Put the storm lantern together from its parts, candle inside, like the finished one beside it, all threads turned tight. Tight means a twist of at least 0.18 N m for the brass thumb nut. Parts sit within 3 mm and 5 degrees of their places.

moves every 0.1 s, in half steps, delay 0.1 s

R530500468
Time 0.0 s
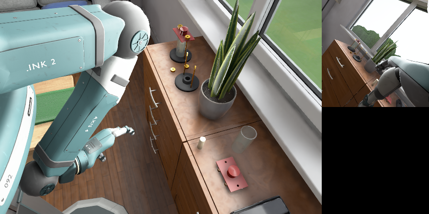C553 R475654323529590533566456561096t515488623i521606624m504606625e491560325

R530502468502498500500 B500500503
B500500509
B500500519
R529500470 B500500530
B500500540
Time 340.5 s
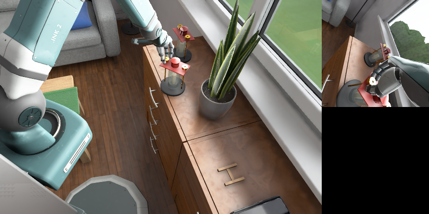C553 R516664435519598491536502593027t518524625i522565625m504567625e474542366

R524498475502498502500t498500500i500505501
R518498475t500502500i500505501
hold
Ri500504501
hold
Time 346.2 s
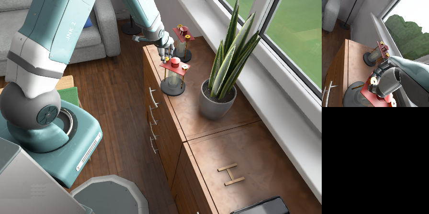C553 R515664435507600495547502588016t513529624i522561625m504560625e471538364

R508502494505510507500
R508502494505510505500
R508502494503508505500
R508502494503508505500
R508502492503510505500t509527490
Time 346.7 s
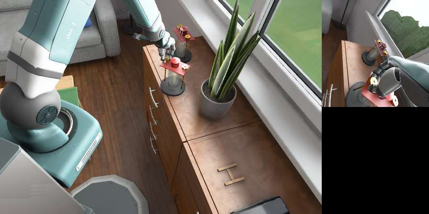C553 R515664435502600497553502584016t512529624i521561625m504561625e471538364

R508502492505510505500
R508502492505510505500
R508502494503508505500
R508502494503508505500t511528490m500491497
R508502494503508505500
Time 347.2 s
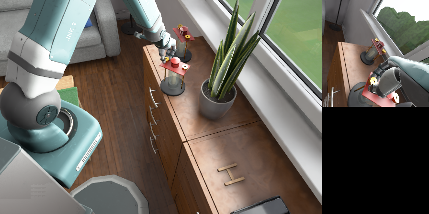C553 R515664435498600500560502580016t511529624i521561625m504561625e471538364

R508502492505508505500
R508502492505508505500
R508502494505508505500t513528489
R508502494503508505500
R508502492503508505500
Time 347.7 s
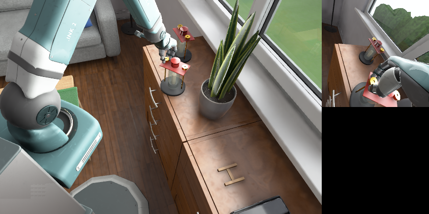C553 R515664435494600503565501576017t512529624i521561625m503561625e471538364

R508502492505508505500
R510502490505508505500t505525490m501490496
R510502490503506505500t501524490
R508502490503506505500
R508502490503506505500t500524490
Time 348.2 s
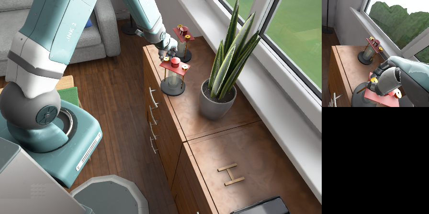C553 R515664435491599506569502572013t521532623i521560624m503561625e472538364

R508502490503506503500
R508502490505506503500
R508502490503508505500t500524491
R508502490503506505500
Rt499524491
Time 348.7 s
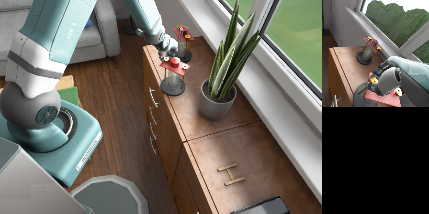C553 R515664435489599510573501568014t520531624i521559624m503561625e472538363

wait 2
R506500491 B500500500
hold
Rt499525490i499487495
hold
Rt499516495i500492497m501493498
Rt500503500i500498500m500499500
Rt500498500i500502500m500501500
Rt500497500i500504500m500504500
Rt499493500i500508500m500508500
Rt498493500i500509500m500508500
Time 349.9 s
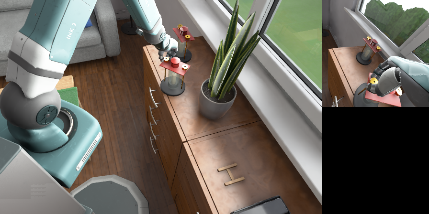C553 R515664435489599510574501568020t519528624i521562625m503564625e472538363

Rt497496500m501508500
Ri500503500
hold
hold
R508502492497492495500t499501500i500501500m500502500
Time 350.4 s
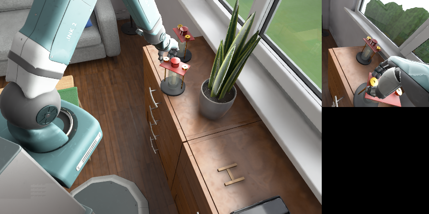C553 R515664435489599510574501568034t516523624i521570625m504573625e472538363

R508502490492482492500t499500500m500499500
R506500491488476489500
R503500495487472487500m500498500
R503500497489470485500m500498500
R503502497489470485500
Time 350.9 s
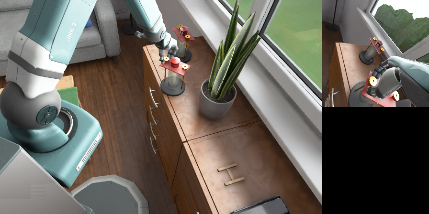C553 R515664435497600500560502580033t515523624i521571625m504572625e472538363

R501502494491472484500
R501502494491472484500
R501500494491472484500
R501500494493472484500
R501500494496482489500
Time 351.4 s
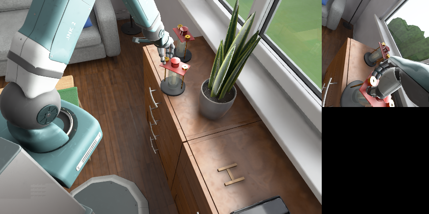C553 R515664435513599492538502592033t515523624i521571625m504571625e471538364

hold
hold
Rt500504500i500497500m500495500
hold
Rt500504500i500497500
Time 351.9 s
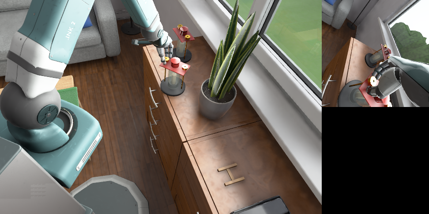C553 R515664435517598492534502594029t515525624i521570625m504569625e470537364

Rt500504500i500497500m500495500
Ri500497500
Rt500504500i500497500m500495500
Rt500499500i500497500m500495500
Rt500498500i500497500m500495500
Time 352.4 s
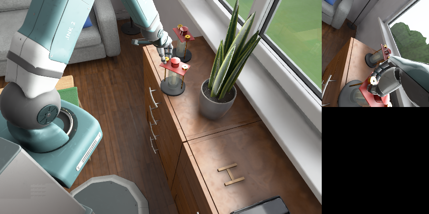C553 R515664435517598492534502594020t515528624i521565625m504562625e470537364

Rt500505499i500499500m500499499
Rt501517496i500493498m500497498
Rt502522493i499489496m500495497
Rm500493497
Rt502519494i499488496m500492497
Rt502520494i500487496
Rt502520493
R506502493502504502500
R506502493503508507500
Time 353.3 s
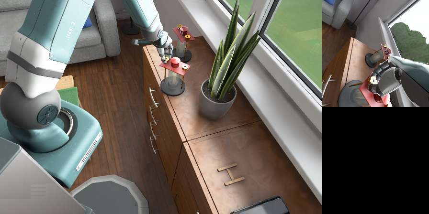C553 R515664435517598492534502594016t515530624i521564625m504560625e470537364

R506502493503510507500
R507502495503510507500
R506502493505510507500
R506502493505510507500t503523492i499486495m501493497
R508502494503510507500t504526490i499484494m501492496
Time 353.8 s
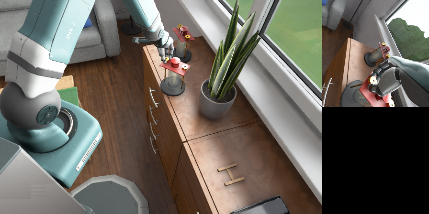C553 R515664435511599493541502591016t514530624i522563625m504560625e471538364

R508502494503510507500t505527490m501491496
R506502493505510507500i498484494
R506504493505510507500
R506504493503508507500
R506504493503508507500t507528489
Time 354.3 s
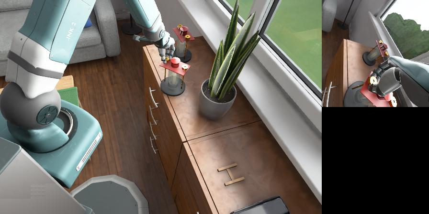C553 R515664435505600495549501587015t512530624i521562624m505560625e471538364

R508504494505508505500
R508504494505510505500
R508504494503510505500
R508504494503508507500t509528489
R508504494503508505500
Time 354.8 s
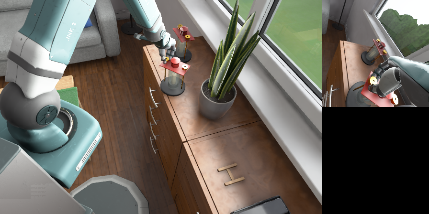C553 R515664435501600498556501583015t511530624i521562624m505560625e471538364

R508504492505508505500
R506504491505508505500t511528489
R508504494505508505500
R508504494503508505500
R508504494503508505500
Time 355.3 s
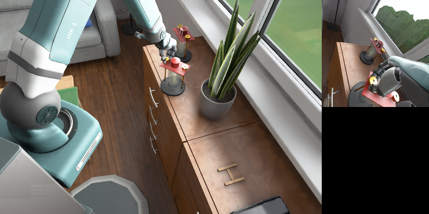C553 R515664435497600501561501579015t511531624i521562624m505560625e472538364

R508504494503508505500
R508504494505508505500t513529489
R508504494505508505500
R508504494505508505500
R508504494503508505500
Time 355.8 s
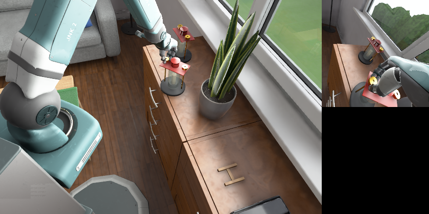C553 R515664435493600504566501575015t511530624i521562624m505560625e472538363

R508504494503508505500
R508504494505506503500t515529488
R508504494505506503500
R508504494503506503500
R508504494503506505500
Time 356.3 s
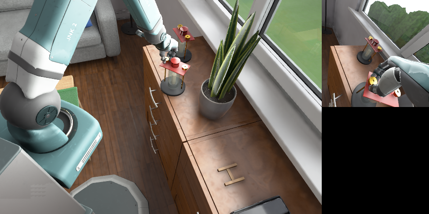C553 R515664435491599507570501571016t510531624i521562624m505561625e472538363

R508504494505508505500t517529488
hold
R506504493503504503500
hold
R508504494
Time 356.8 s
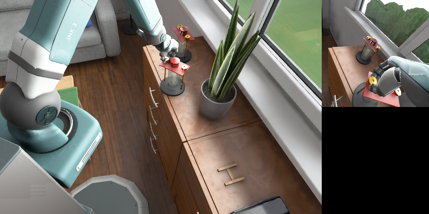C553 R515664435489599510573501568015t511531624i521562625m505561625e472538363

Rt517529488
R504502493500500500500
hold
R505502495
Rt515529488i498483494m499492497
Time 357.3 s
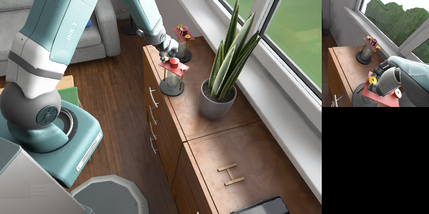C553 R515664434489599510573501568016t514531624i521563625m505560625e472538363

Rt512525490i499485495m500493498
Rt505511497i500494498m500497499
Rt499499500i501500500m501501500
Rt499497500i500503500m501504500
Rt500496500i500505500m501505500
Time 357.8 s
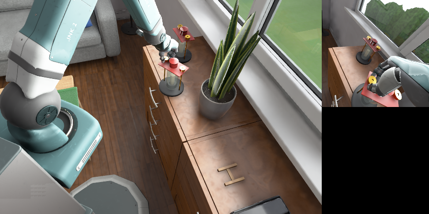C553 R515664435489599510573501568017t515530624i522564625m504560625e472538363

Rt501493500i499508500m500510500
Ri499506500m500511501
Rt501497500i499502500m499510501
Rm499507501
Rt500501500m499505501
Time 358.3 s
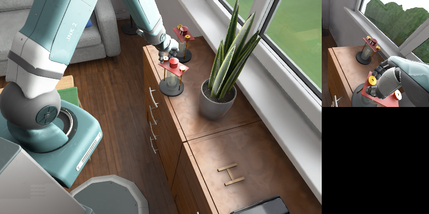C553 R515664435489599510574501568034t515522624i521572625m505570625e472538363

hold
hold
R506484493m500502501
R506466491t500493500i500507500m500509500
R503452488500498500500t500491500i500509500m500507500
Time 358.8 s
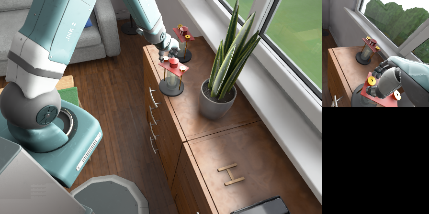C553 R515662435489599510574501568035t515523624i521571625m504575626e472537363

R496448481498494498500m500504500
R488450473495486495500
R482458461492482492500m500499500
R478458454490480490500
R478456454490478490500
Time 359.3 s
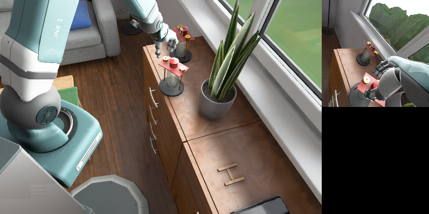C553 R512650429494600505567501574050t515515624i521579625m504580625e465528354

R482460459492482492500
R487470468493486494500
R495484478497492497500
R503496488
hold
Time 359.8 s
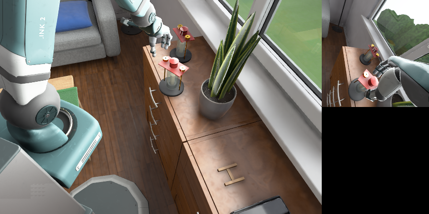C553 R507642422500600498557501582050t515514624i521579625m504580625e459522345

hold
hold
hold
R506500491
R506500491
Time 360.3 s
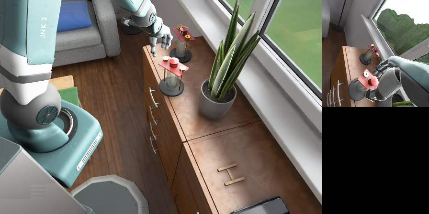C553 R507642422499600498558502582050t515514624i521579625m504580625e459522345

hold
hold
hold
hold
hold
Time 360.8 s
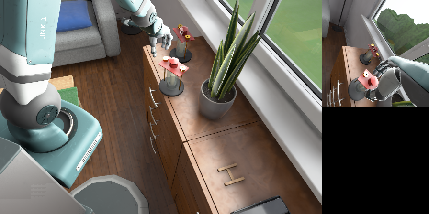C553 R507642422500600498558502582050t515514624i521579625m504580625e459522345

hold
hold
hold
hold
hold
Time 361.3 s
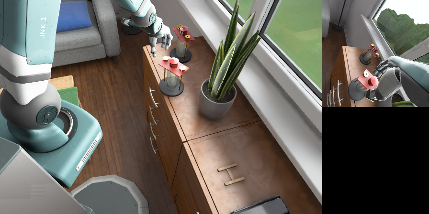C553 R507642422500600498558502582050t515514624i521579625m504580625e459522345

done
